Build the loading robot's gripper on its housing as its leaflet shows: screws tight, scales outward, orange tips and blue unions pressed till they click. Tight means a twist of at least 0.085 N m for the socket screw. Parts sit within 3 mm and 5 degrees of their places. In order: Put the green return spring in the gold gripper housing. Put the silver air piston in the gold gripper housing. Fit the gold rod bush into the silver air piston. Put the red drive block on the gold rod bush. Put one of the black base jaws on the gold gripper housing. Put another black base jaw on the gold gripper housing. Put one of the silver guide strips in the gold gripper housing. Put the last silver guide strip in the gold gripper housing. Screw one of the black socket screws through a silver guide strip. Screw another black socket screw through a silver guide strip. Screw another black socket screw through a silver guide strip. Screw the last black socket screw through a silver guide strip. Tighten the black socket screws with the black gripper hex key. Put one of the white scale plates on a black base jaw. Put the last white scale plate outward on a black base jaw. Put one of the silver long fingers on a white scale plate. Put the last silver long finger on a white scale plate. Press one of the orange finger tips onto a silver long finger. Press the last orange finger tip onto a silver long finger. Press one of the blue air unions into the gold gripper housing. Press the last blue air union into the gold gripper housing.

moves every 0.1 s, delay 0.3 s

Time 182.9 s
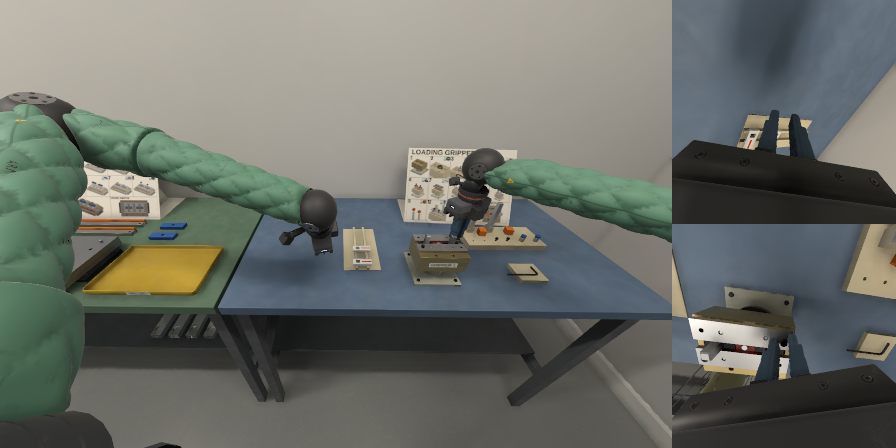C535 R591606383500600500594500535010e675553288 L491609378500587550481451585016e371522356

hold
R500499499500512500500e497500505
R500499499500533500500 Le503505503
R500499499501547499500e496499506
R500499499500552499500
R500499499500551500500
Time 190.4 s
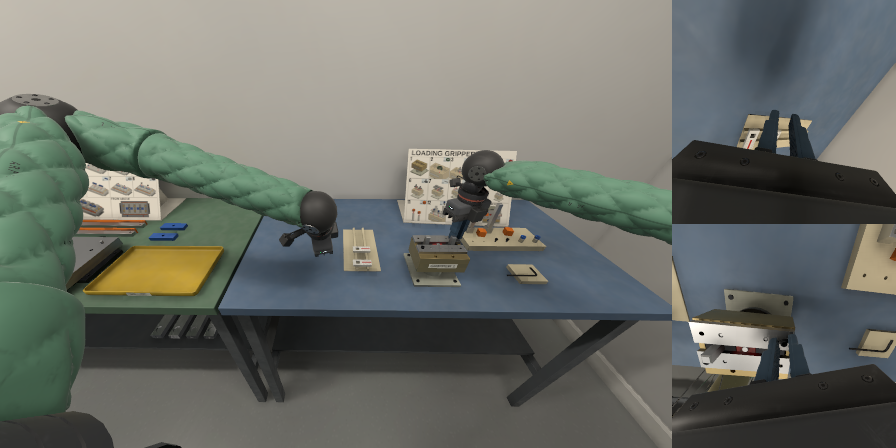C535 R591607383500600500595500531013e675553288 L491610378500587550481451585016e371523357

hold
hold
hold
hold
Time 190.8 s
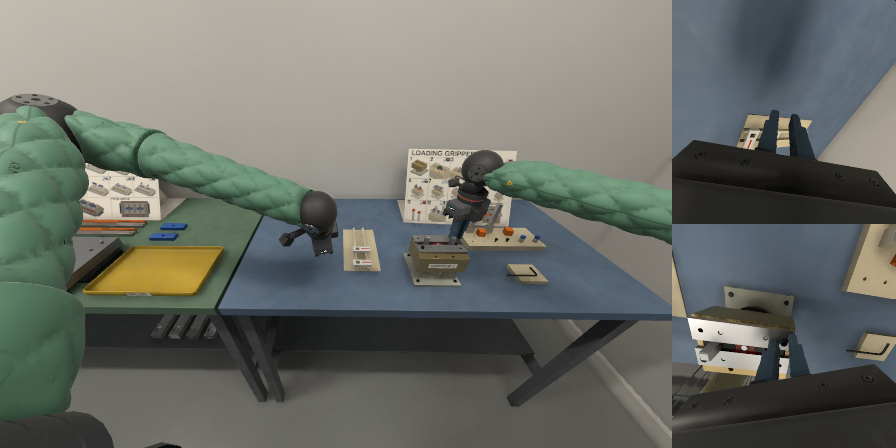C535 R591607383501600500594499535013e675553288 L491610378500587550481451585016e371523357

hold
R500499499500504500500
R500499499500522500500
R499499499500542500500e497500504 Le502502501
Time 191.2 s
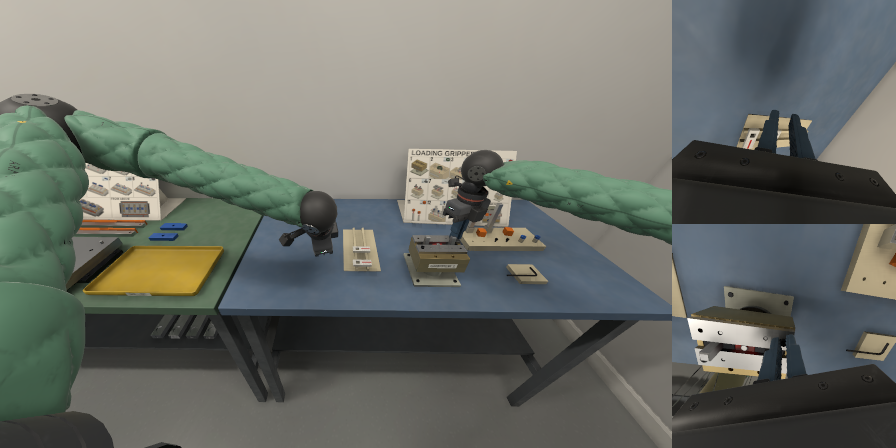C535 R591607383501600500594499535008e675553288 L491610378500587550481451585016e371523357

R500499499500550500500
R500499499501551500500
R500499499501552500500
R500499499500553500500e496500506
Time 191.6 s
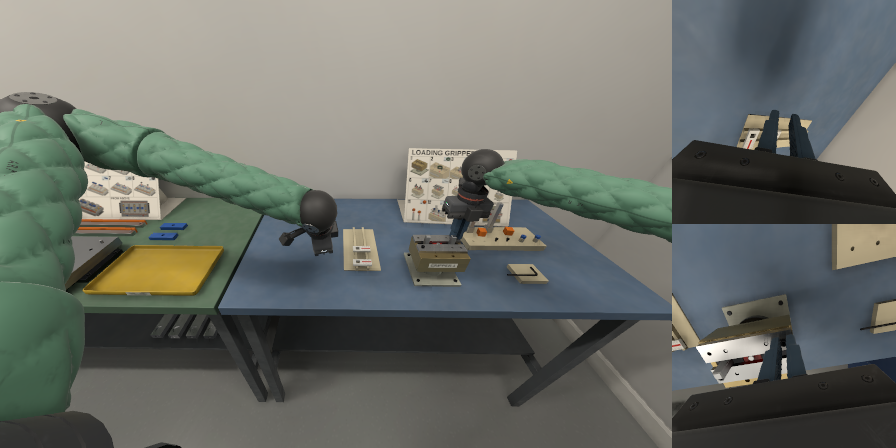C535 R591606383501600500600499492008e675552289 L491609378500587550481451585016e371522356

R500499499500552500500
R500499499501553500500
R500499499500552500500e498501503
R500499499500552500500
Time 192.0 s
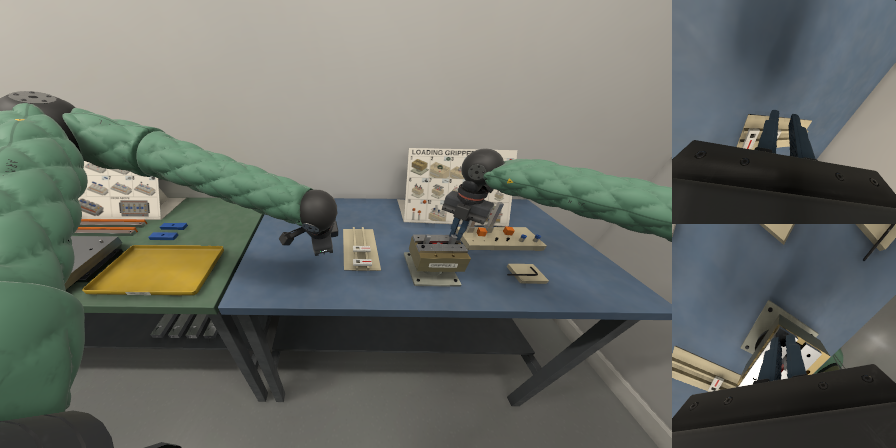C535 R591606383500600499572500430008e675552289 L491609378500587550481451585016e371522356

R500499499500552499500
R500499498500553499500
R500499498500551500500e497500505
R500499498500552500500
